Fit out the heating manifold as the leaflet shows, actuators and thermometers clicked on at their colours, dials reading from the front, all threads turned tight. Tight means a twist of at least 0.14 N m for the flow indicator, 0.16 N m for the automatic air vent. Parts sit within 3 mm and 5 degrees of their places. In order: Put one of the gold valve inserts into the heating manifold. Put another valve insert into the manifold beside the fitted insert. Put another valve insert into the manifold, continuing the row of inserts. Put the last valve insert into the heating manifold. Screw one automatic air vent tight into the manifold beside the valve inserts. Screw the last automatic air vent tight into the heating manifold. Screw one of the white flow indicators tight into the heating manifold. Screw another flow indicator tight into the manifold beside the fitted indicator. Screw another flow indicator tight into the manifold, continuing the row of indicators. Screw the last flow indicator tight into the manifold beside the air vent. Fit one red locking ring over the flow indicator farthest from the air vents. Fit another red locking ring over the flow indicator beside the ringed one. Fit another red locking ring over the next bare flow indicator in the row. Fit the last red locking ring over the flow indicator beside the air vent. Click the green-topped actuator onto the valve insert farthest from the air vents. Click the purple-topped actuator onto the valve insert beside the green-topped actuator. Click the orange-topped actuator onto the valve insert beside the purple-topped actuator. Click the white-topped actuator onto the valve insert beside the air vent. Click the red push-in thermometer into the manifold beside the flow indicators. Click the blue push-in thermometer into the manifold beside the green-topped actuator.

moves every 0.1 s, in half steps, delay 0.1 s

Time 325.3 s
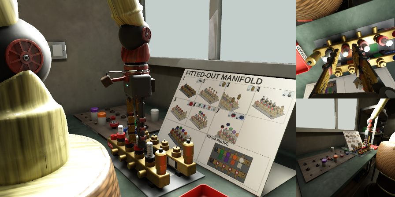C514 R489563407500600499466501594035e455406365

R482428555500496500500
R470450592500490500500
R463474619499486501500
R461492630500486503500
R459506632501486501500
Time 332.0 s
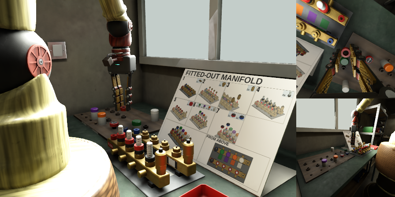C514 R475555460500600501409499541024e453411388

R541484371496482499500
R541484371499482499500
R542484370499480499500
R542488370497480497500
R542492373496482499500
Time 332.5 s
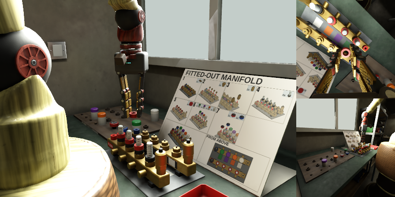C514 R485551430499600501404499527024e451405364

R538500383496484499500
R534506398497484497500
R524516422497488497500
R518522445
R511522469
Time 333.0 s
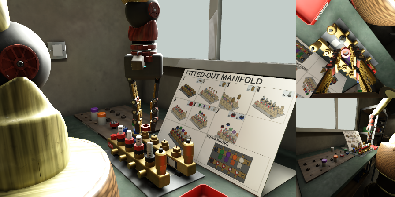C514 R495552399499600501401499511024e446403352

R504516484499498499500
R500508494
hold
hold
R500496497
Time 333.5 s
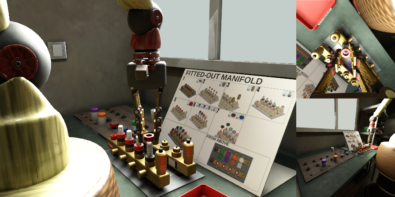C514 R496556395500600500400500510024e448404354

hold
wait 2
R500498497
hold
R499498499
hold
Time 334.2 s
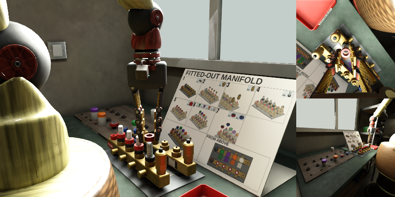C514 R497556395500600500400500510024e448404354

hold
R500502497
R500506497
R500510497
R497512497
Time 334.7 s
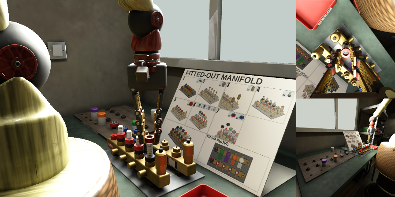C514 R497558396500600500400500510024e449404354

R497516497
R497520497
R500530497
R500532497
R500528497
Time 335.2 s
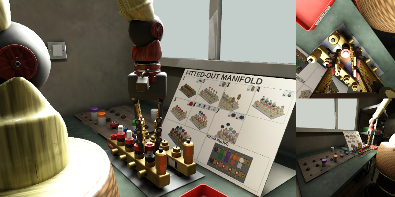C514 R497564395500600500400500510024e453406358

R499518499
R497508497
hold
hold
R500498497500500500512
hold
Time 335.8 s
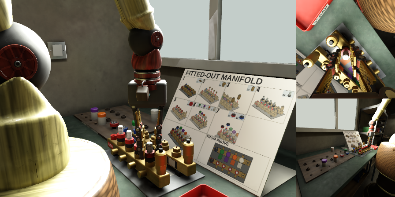C514 R497568395500600500400500510024e457408361

hold
hold
hold
hold
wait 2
R499482499
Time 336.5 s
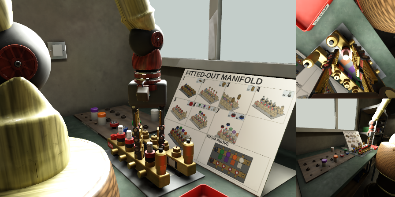C514 R497568395500600500400500510036e457408361

R499464499
R497438503
R496422516500500500514
R490428552
R486448591499498501500
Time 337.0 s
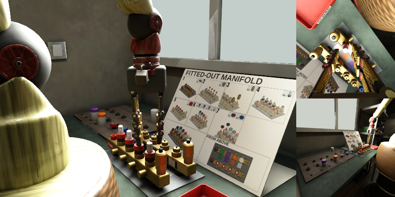C514 R496557397501600500400501510036e449404354

R483476619
R482494632
R478508633501498501500
R476514632
R476518632503498503500
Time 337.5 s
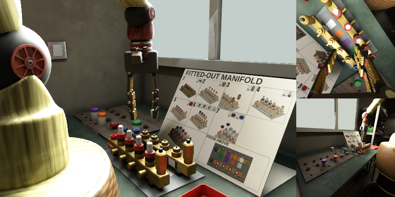C514 R493551427501600498400501509050e453405367

R478520633504496501500
R479526632
R479528629503498500500
R480532619
R482536603503498500500
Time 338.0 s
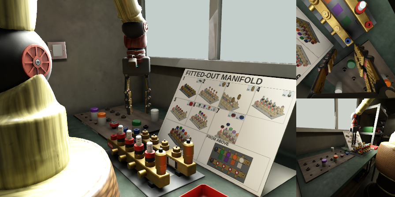C514 R487557462500600498400501507050e459414393

R486540576
R490536550
R494528525
R497518508
R499510501
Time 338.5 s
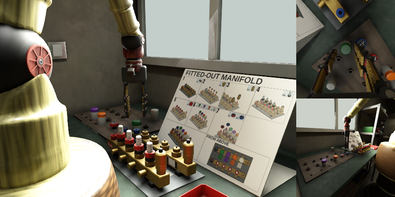C514 R484567481500600499400501506050e460424409

hold
hold
hold
R499508496
R500520497
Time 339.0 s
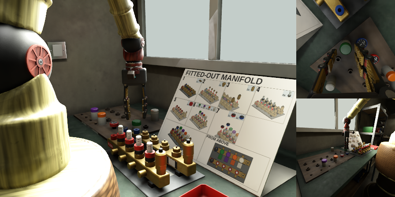C514 R484569481500600499400500506050e461425410

R500530497
R500532497
R499524496
R499514499
hold
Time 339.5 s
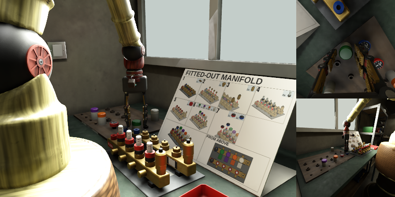C514 R484577481500600499400500506050e462429413

hold
hold
R499496496500500500476
hold
hold
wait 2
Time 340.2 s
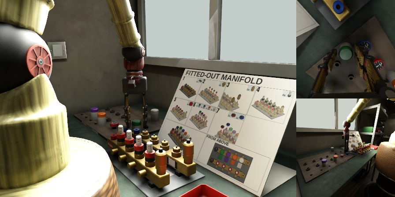C514 R484577481500600499400500506048e462429414

hold
hold
hold
hold
hold
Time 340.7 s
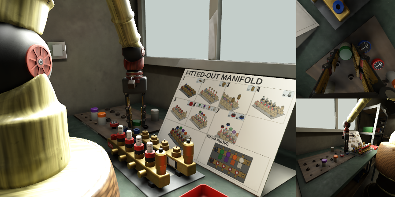C514 R484577481500600499400500506036e462429414

hold
hold
hold
hold
R500484497
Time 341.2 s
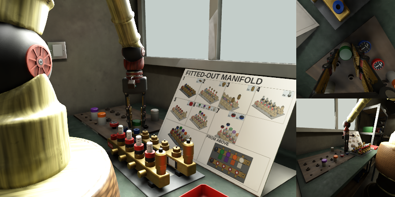C514 R484577481500600499400500506035e462429414

R500468497
R501442490
R503422477
R511414446
R517422415
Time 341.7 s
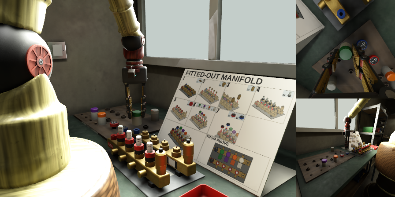C514 R485567479500600500400500506035e461423408

R524438391499502501500
R527456385
R524478391497502500500
R521494405
R515512428
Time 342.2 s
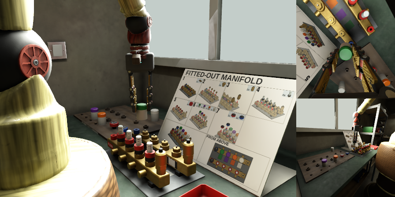C514 R491553451500600500400500507035e459411385

R510524453499502499500
R504524476
R500518489
hold
R499500496
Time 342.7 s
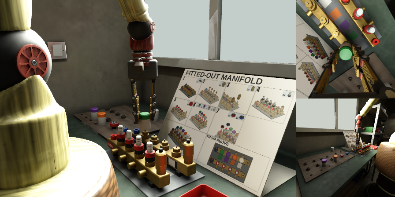C514 R493559443500600499400500508035e459411382

hold
hold
R500500497
R499504499
R497514497
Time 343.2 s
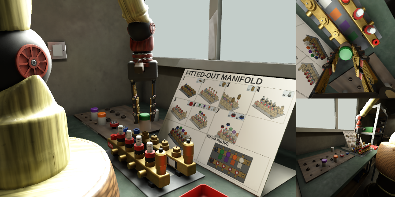C514 R493559442500600499400500508035e460411382

R497520497
R499516496
R500508497
R500502497
R499500499
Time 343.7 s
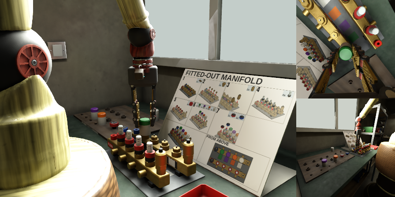C514 R493564442500600499400500508035e461413384

R497496497
hold
R499496496
R503498497
R501500499
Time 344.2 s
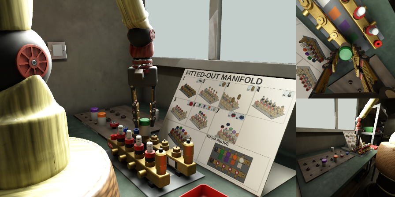C514 R493564442500600499400500508035e461413385

R499500499
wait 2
R499498499
R499496499
hold
R497498497
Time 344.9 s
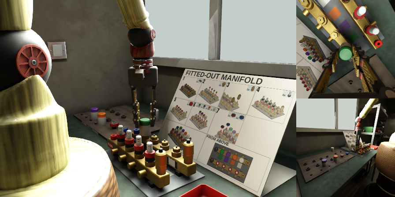C514 R493564443500600499400500508035e461413385

R497498497
hold
R499498496
R501498496
R501496499
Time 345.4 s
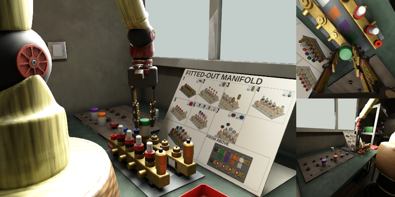C514 R493564443500600499400500508035e461413385

R499496501
R497496500
R496498496
hold
R500498497
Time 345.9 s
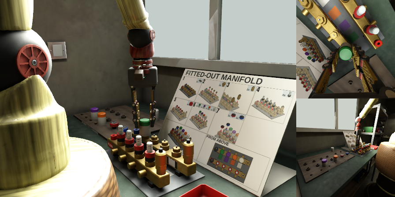C514 R493564443500600499400500508035e461413385

R501498499
hold
hold
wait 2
R499508496
R500518497
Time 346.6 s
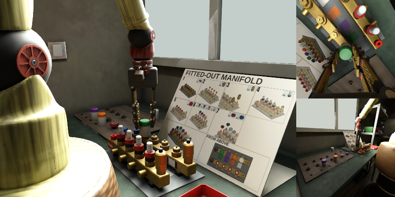C514 R493564443500600499400500508035e461413385

R500522497
R500526497
R500532497
R500534497
R500536497
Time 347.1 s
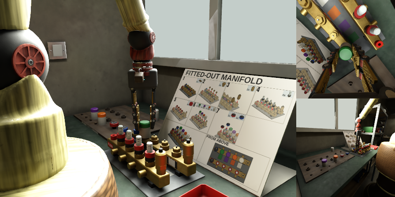C514 R493566443500600499400500508035e463414387

R500534497
R500524497
R500512497
R500502497
R500494497
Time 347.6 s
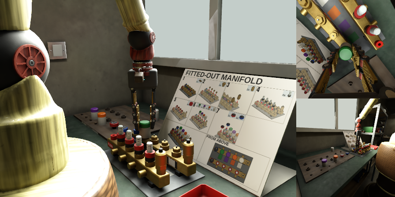C514 R493566443500600499400500508035e462414387

R500492497
hold
hold
R500492497500500500511
hold
hold
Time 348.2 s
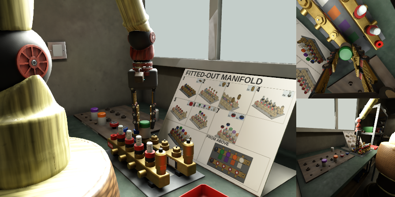C514 R493566443500600499400500508035e462414386

hold
hold
hold
hold
R499498499
hold
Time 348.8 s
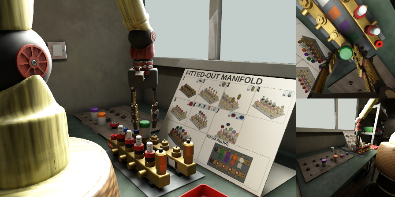C514 R493565443500600499400500508047e462413386

hold
R497484497
R497468500500500500503
R490446510
R477434525
R456442558500498500500
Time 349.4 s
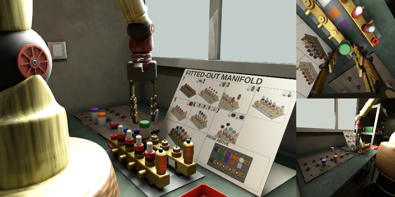C514 R492557444500600499400500508048e460411383

R441460585
R431482601
R428496606501498501500
R427506605
R427508602
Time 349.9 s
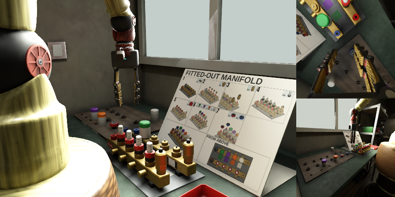C514 R476551469501600499400501506050e454412391

R425510601501498501500
R425512603
R427514605
R425514603
R425514603503498503500
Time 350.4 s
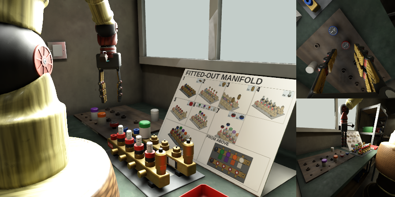C514 R457554496501600498400501506050e448421410

R427516602
R429518602503498500500
R428522601503498500500
R435528591
R446532576
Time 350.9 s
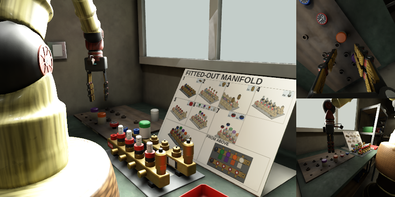C514 R440559521501600498400501504050e440437430

R460532554
R475530534
R486524517
R494518506
hold
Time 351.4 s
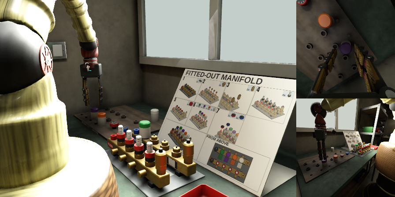C514 R431568535500600499400501504050e435450440

R500502497
hold
hold
R499504496
R500514494500498500500
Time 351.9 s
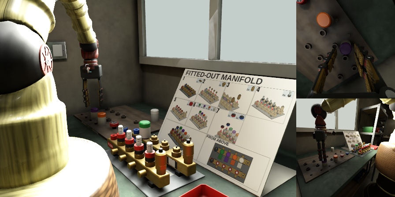C514 R431569535500600499400500504050e435451441

R500522494
R500524497
R499522499
R499518499
R500512497
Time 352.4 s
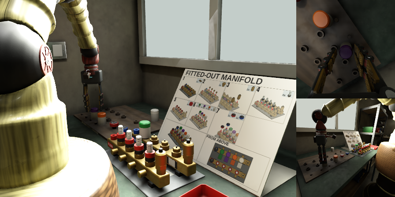C514 R431575535500600499400500503050e435454442

R499506496
R499500496
hold
R500496497500500500476
hold
hold
